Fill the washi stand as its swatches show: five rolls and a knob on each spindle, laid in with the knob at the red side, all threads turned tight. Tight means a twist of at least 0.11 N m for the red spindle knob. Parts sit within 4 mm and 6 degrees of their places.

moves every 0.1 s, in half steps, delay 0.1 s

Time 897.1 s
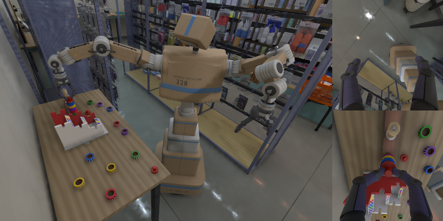C537 R349652472500600500581500559012t500487645i500515645e411574490 L607635390500600500400500508126t500575646i500426647e633561438

R505504503502618499500
R505504503502616499500
R507504502502614499500
R507504502502616499500
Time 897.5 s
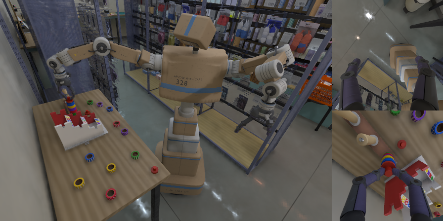C537 R349652473500600500598500479012t500487645i500515645e411574490 L607635390500600500400500508126t500575646i500426647e633561438

R504504502499616498500
R504504502499618498500
R505504503499616498500
R504504502499616498500
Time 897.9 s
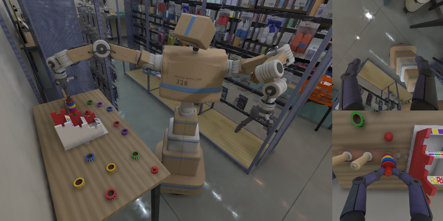C537 R349652473500600500550500414012t500487645i500515645e410577489 L608635390500600500400500508126t500575646i500426647e633561438

R504504502499616498500
R504504502499616498500
R504504502499618498500
R504504502499618498500
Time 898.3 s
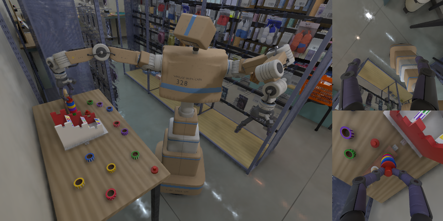C537 R349652473500600500471500404012t500487645i500515645e410581487 L608635390500600500400500508126t500575646i500426647e632561438

R501504502498618501500
R501504502498612501500e496516495
R501504502498586501500
R501504504500558500500
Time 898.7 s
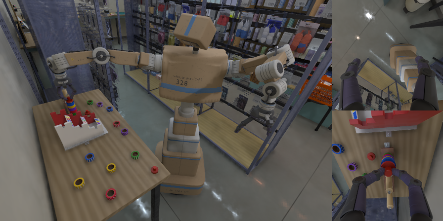C537 R349653472500600500411500455012t500487645i500515645e409585484 L608635390500600500400500508126t500575646i500426647e633561438

R500504503500528500500
R500504503498510501500
hold
hold
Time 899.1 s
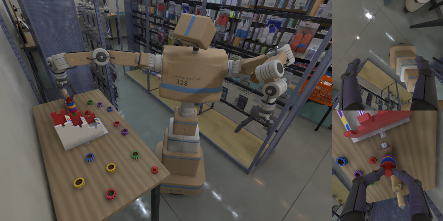C537 R349653472500600500404500472012t500487645i500515645e409586484 L608635390500600500400500508126t500575646i500426647e633561438

hold
R500500503t500514494i500477490
R500496503t500505498i500492497
Rt500499500i500501500
R501494502500498500500t500497500i500503500
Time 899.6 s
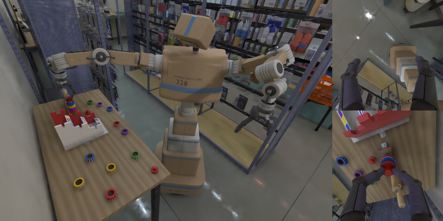C537 R349652473500600500404500472013t500487645i500516646e409586484 L607635390500600500400500508126t500575646i500426647e633561438

R504492502500484500500t500495500i500505500
R504490502500464500500t500492500i500506500
R505492503498434501500i500503501
R505494503498410501500t500496501
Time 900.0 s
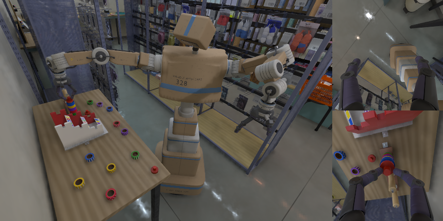C537 R349652472500600500411500455026t500479645i500522646e409585484 L607635390500600500400500508126t500575646i500426647e633561438

R504496502500398500500
R504496502500396500500
R504496502500394500500
R503496503500394500500i500501500
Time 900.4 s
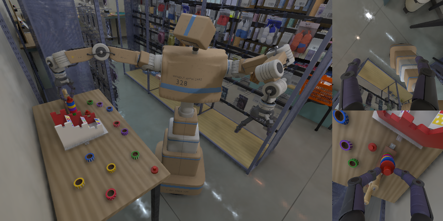C537 R349652472500600500465500406029t500477646i500522647e410580487 L607635390500600500400500508126t500575646i500426647e633561438

R503496503500396500500
R505496503498396501500
R505496503498396501500
R503496503500396500500
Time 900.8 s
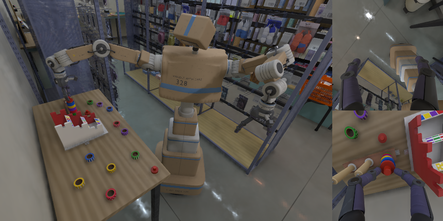C537 R349652472500600500540500408029t500477646i500523647e411576489 L607635390500600500400500508126t500575646i500426647e633561438

R503496503500396500500
R503496503500394500500
R504496502498394501500
R504496502498394501500
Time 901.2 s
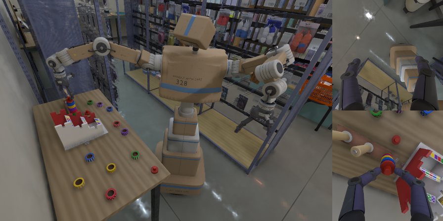C537 R349652473501600501592500462030t500477646i500523647e411574490 L607635390500600500400500508126t500575646i500426647e633561438

R503496503500394500500
R503496503500394500500
R503496503500396500500
R503496503498394501500
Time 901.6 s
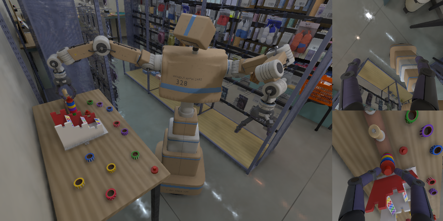C537 R349652473500600501593499537030t500477646i500523647e412573490 L607635390500600500400500508126t500575646i500426647e633561438

R503496503498394501500
R504496502500394500500
R504496502500396500500
R503498503499394498500
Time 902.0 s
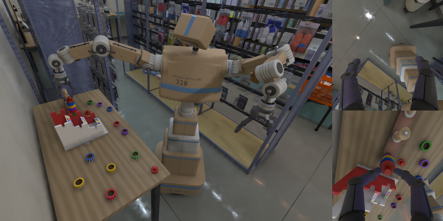C537 R349651472500600501540499591030t500477646i500523647e412573490 L607635390500600500400500508126t500575646i500426647e633561438

R503496503499396498500e485532507
R503496503500396500500
R504496502500394500500
R504498502499400498500
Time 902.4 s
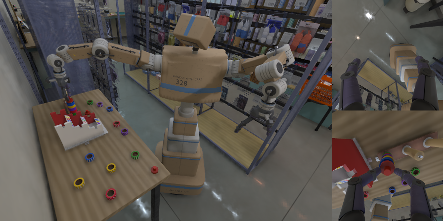C537 R349651473499600501465499594030t500477646i500523647e410578491 L607635390500600500400500508126t500575646i500426647e633561438

R505498503499424498500
R505498503497448500500
R504498502497474500500
R504498502500492500500
